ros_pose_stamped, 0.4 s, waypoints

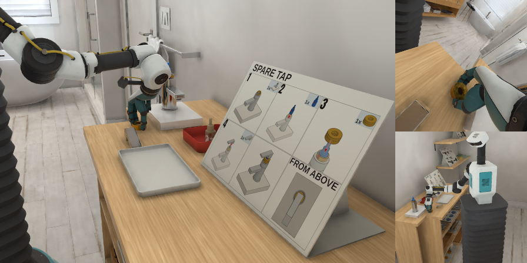R 425 -412 865, 0 0 -100, 25 97 0, 40, tips 15 20 124, 24 75 125, 6 76 125, -10 40 59, -21 40 53. Base. Camera -375 -1354 1286, 71 61 -34, 65 -76 0
pose: {position: {x: 0.4252, y: -0.4121, z: 0.8648}, orientation: {x: 0.128, y: 0.992, z: 0.001, w: 0.001}}
gripper: {position: 0.0400}
thumb: {thumb_x: 0.0152, thumb_y: 0.0201, thumb_z: 0.1242}
index: {index_x: 0.0238, index_y: 0.0747, index_z: 0.1255}
middle: {middle_x: 0.0059, middle_y: 0.0756, middle_z: 0.1248}
ring: {ring_x: -0.0097, ring_y: 0.0405, ring_z: 0.0587}
little: {little_x: -0.0213, little_y: 0.0398, little_z: 0.0533}
base: {forward: 0.0000, left: 0.0000, turn_left: 0.000}

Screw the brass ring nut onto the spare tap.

pose: {position: {x: 0.4256, y: -0.4126, z: 0.8715}, orientation: {x: 0.129, y: 0.992, z: 0.001, w: 0.000}}
gripper: {position: 0.0255}
thumb: {thumb_x: 0.0173, thumb_y: 0.0420, thumb_z: 0.1186}
index: {index_x: 0.0225, index_y: 0.0632, index_z: 0.1235}
middle: {middle_x: 0.0060, middle_y: 0.0646, middle_z: 0.1219}
ring: {ring_x: -0.0098, ring_y: 0.0415, ring_z: 0.0569}
little: {little_x: -0.0216, little_y: 0.0417, little_z: 0.0508}
base: {forward: 0.0000, left: -0.0001, turn_left: 0.000}
